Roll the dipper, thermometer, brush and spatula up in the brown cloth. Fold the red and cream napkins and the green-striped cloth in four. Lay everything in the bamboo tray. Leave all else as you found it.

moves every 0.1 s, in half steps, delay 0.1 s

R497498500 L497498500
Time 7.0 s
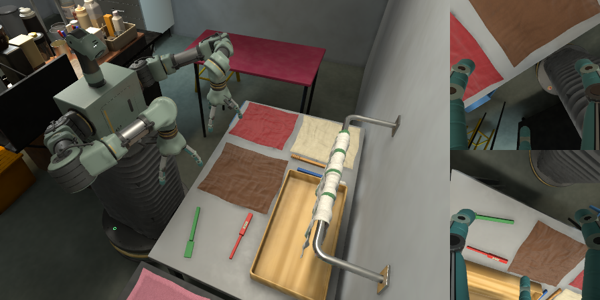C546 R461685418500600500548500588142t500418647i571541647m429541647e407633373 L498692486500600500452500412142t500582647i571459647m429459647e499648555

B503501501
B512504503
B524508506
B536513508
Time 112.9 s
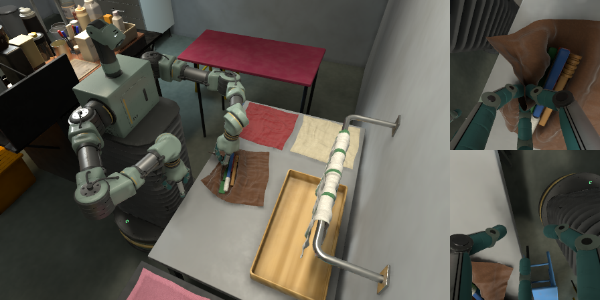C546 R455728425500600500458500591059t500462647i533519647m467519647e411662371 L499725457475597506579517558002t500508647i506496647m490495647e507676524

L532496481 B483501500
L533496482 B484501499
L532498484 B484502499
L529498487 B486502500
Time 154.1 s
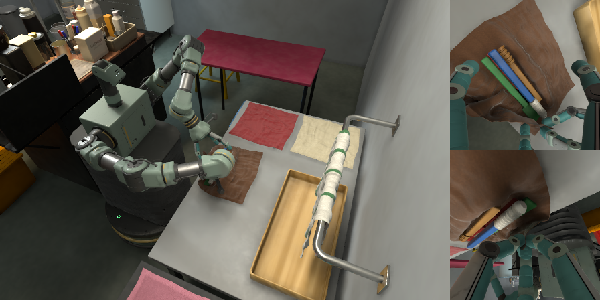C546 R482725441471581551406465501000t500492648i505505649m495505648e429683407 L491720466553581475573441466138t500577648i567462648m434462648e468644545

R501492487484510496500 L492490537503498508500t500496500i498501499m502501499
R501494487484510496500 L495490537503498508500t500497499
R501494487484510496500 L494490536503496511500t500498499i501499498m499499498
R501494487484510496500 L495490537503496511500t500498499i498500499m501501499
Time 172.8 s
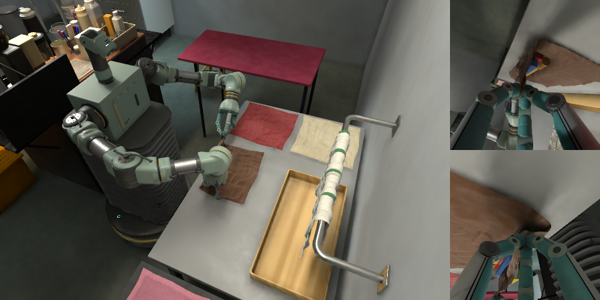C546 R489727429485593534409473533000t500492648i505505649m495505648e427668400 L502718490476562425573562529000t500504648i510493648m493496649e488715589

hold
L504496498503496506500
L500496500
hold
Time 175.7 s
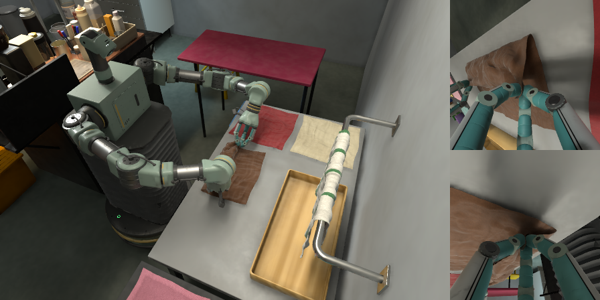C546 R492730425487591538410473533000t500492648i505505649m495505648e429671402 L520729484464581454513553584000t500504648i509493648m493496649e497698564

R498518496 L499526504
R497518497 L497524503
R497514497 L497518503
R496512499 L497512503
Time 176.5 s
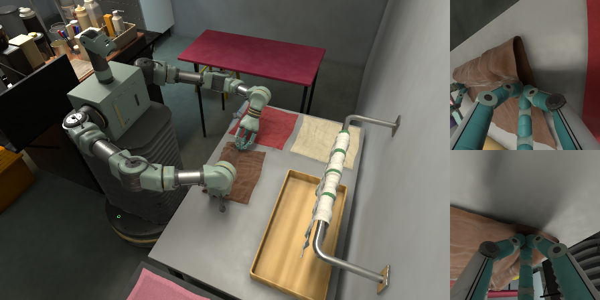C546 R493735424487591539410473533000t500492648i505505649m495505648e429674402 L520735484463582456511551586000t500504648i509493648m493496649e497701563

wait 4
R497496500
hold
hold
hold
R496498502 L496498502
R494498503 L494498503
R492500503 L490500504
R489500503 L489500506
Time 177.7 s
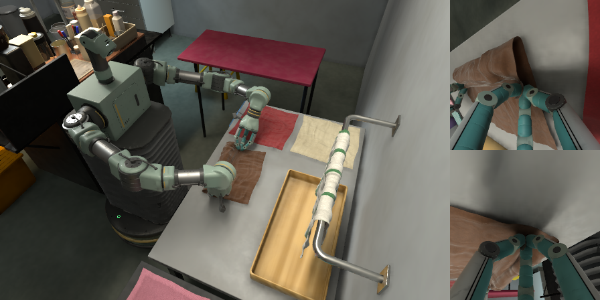C546 R492735424487591539410473533000t500492648i505505649m495505648e429674402 L519736484463582456511551586000t500504648i509493648m493496649e497701564

R487502505 L487500507
R487500505 L486500506
R489502506 L486502506
R489500506 L487502505
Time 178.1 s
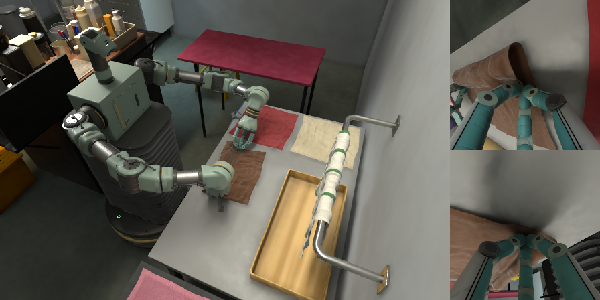C546 R491736425487591539410473533000t500492648i505505649m495505648e428675400 L518736485463582456511551586000t500504648i509493648m493496649e496702565

R490500504 L489500506
R490500504
L494498503
L496498502
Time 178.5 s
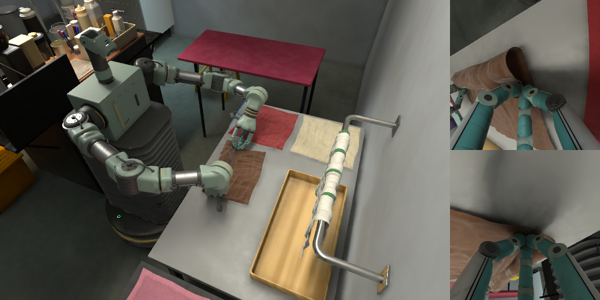C546 R490736425487591539410473533000t500492648i505505649m495505648e427675399 L516736486463582456511551586000t500504648i509493648m493496649e496703567

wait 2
Rt500515492i483488487m515489489 Lt500487492i484511489m517510488
R497496500t500503495i495495493m504496494 Lt500500496i494505494m505503494
Rt500490498i509503497m490504498 Lt500517500i506498498m492495497
Rt500485499i515506498m485506499 L497496500t500517499i511495499m487492498
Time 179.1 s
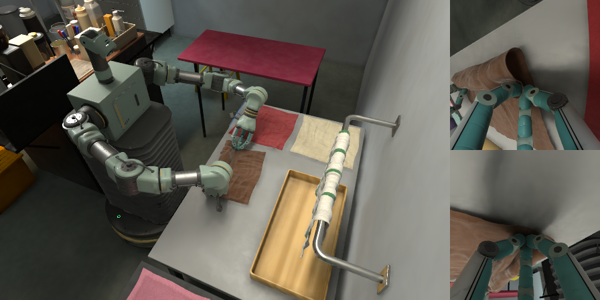C546 R490736425487591539410473533000t500491647i506505647m494505646e427675399 L516737486463582456511551586001t500506647i509493647m493496648e496703567

Rt500484500i517508500m484508501 Lt500518499i512494500m486491499
Rt500492500i510506501m491505501 Lt500516500i508496501m491495501
Rt500496501i504502501 Lt500514501
Rt500498501 Lt500513502
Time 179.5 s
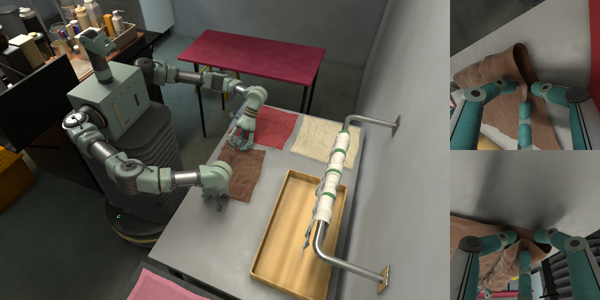C546 R490736425487591539410473533030t500477646i520512646m480512646e427675399 L516736486463582456511551585028t500519644i520488646m480488646e496703567

Rt500501500i497498499m503498499 Lt500504503i497502499m503502499
Rt500504499i492496497m507496498 Lt500497501i491505496m508505496
Rt500506498i491495496m509495496 Lt500492499i486508493m513508493
Rm507496497 Lt500493498i487508493m512507494
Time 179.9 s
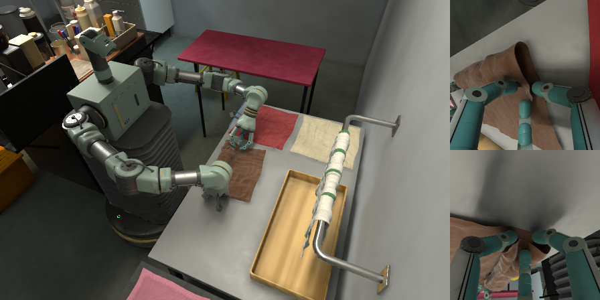C546 R490736425487591539410473533023t500480645i516509645m483510645e427675399 L516736486463582456511551586021t500519644i515491645m484491644e496703567

Rt500496501i505503502m495503502 Lt500507504i507496503m494496503
Rt500494502 Lt500509504
hold
L497500503t500509503
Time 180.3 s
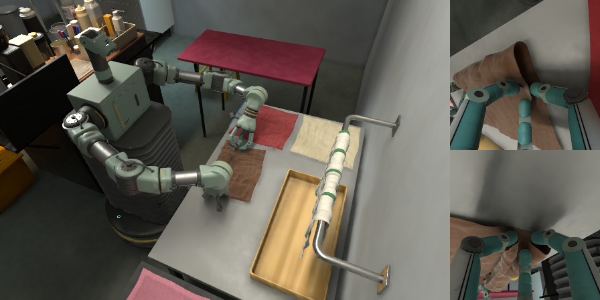C546 R490736425487591539410473533026t500479646i518510646m482510646e427675399 L516736486463582456511551585021t500517644i517490645m483490645e496703567

Rt500497501i502501500m498501500 Lt500510504i503499501m497499501
R499494499t500496501i502501500 L500498503t500511504
R500490497t500495501i502501500m498501500 L504494504t500513504i502499500m498499500
R500482492t500494501i502501500m498501500 L509488505t500515504i502498500m498498500
R503476489i502501501 L514482508i501499500m499499500
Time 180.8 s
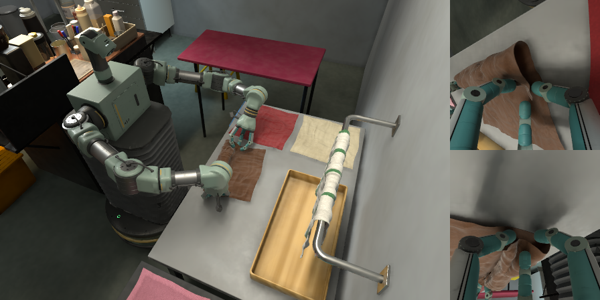C546 R490736425487591539410473533032t500476646i521512646m479512646e427674399 L516735486463582456511551585029t500520645i521488647m479488647e496702567

R502468486t500497500i504502500m496502500 L516474509t500516503i503498500m496498500
R502464483t500499500i503502500m497502500 L519468509t500512502i502499500m498499500
R501464484496508499500t500496500i505503500m495503500 L517464505504496496500t500513500i505497500m495497500
R500464486490520499500t500499500i502501500m498501500 L513460501511494491500t500501499i503498500m497498500
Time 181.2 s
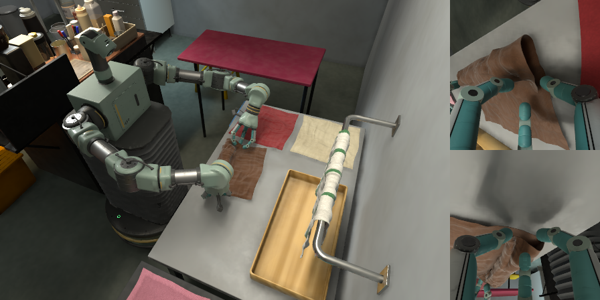C546 R491732423487591539410473533040t500471647i524514646m476514646e427672400 L519732487463582456511550586043t500535649i523487647m477487646e497699566

R498466490483532498500t500494500i505503500m495503500 L507462498517490485500t500498498i506497500m494497500
R498466490480538498500t500499500i502501500m498501500 L506462497521488484500t500495499
R498466493479540496500t500494500i506503500m494504500 L506466497522488482500t500499499i506497500m494497500
R500468494479542496500t500499500i502501500m498501500 L506468497524488481500t500499500i503498500m497498500
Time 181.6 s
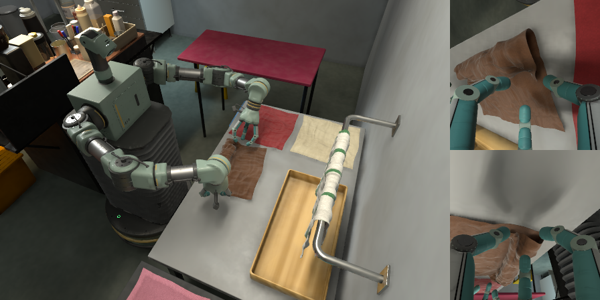C546 R491727420493594534415477547049t500467647i528516646m472516646e424668398 L521727487470587461510544589052t500537647i528484647m472484646e498693565

R500470497479542496500t500493500i506504500m494504500 L506470497524488481500t500504500i505497500m495497500
R500474497479542496500t500499500i501501500m499501500 L503472497524488481500t500501500i501499500m499499500
R499478499480538498500t500493500i506503500m494503500 L501474499521488484500t500505500i505497500m495497500
R497480500483534498500t500499500i501501500m499501500 L499478499519490485500t500501500i501499500m499499500
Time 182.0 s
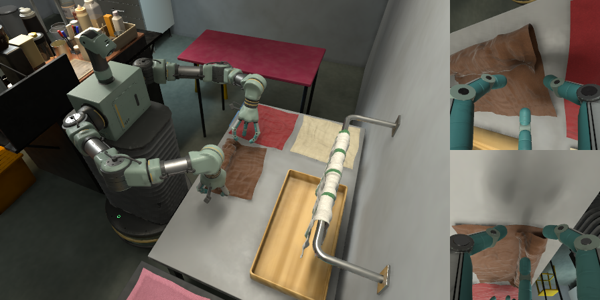C546 R492722419501597523428485567059t500462647i532519647m468519646e421664395 L523723487481594471507531595060t500538647i533481647m467481647e499687562

R497484500487526499500t500495500i505503500m495503500 L500484500515492487500t500505500i504497500m496497500
R497488500490520499500m497502500 L497488500512494490500i503498500m497498500
R497492500493512499500 L497492500
hold
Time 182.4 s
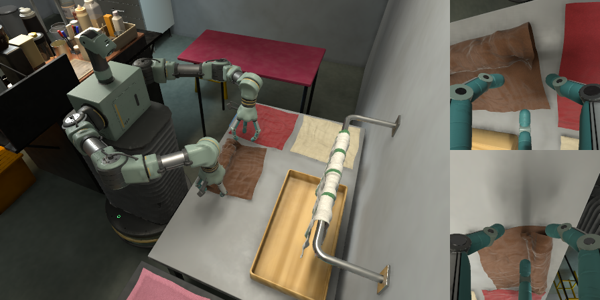C546 R492720419505599514440492579067t500458647i536521647m464521646e420661395 L523720487490597479504521598067t500542647i536479647m464479647e499682560

hold
hold
hold
B504500500
B515500500
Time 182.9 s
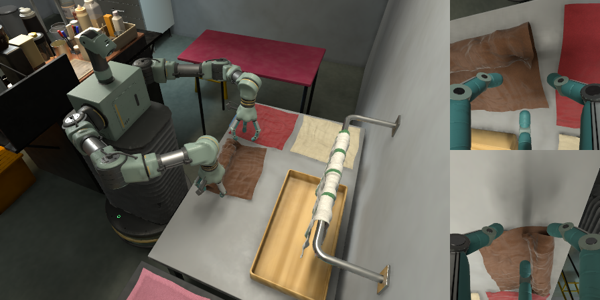C546 R492719418506599512442494581070t500457647i537522647m463522646e419661395 L523720487491598481504519598070t500543647i537478647m463478647e499681559

B528500500
B538500500
B541500500
B539500500
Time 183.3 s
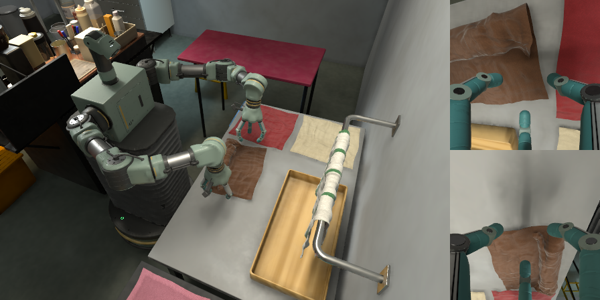C546 R500719415506599512442494581070t500457647i537522647m463522646e428661392 L531720483491598481504520598070t500543647i537478647m463478647e507681555

B530500500
B517500500
hold
hold
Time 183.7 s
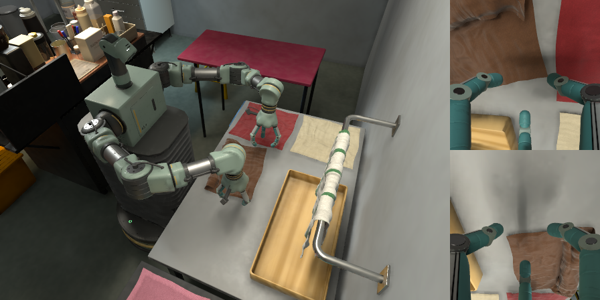C546 R512720409505599512442493581070t500457647i537522647m463522646e439660386 L544720477491598481504519598070t500543647i537478647m463478647e519681551

hold
hold
hold
hold
